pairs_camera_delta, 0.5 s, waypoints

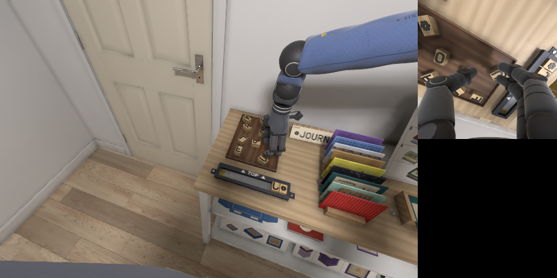R 239 25 784, 0 69 72, 7 72 -69, 41, tips 0 -33 177, 15 31 178, -15 31 178. Base. Camera 664, 0 -68 -73

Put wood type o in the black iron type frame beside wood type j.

position x=+1 y=-72 z=+71 rotation rx=+0.9 ry=-26.2 rz=-27.8 thumb thumb_x=+0 thumb_y=+0 thumb_z=+0 index index_x=+0 index_y=+0 index_z=+0 middle middle_x=+0 middle_y=+0 middle_z=+0 | base forward=+0 left=+0 turn_left=+0.0
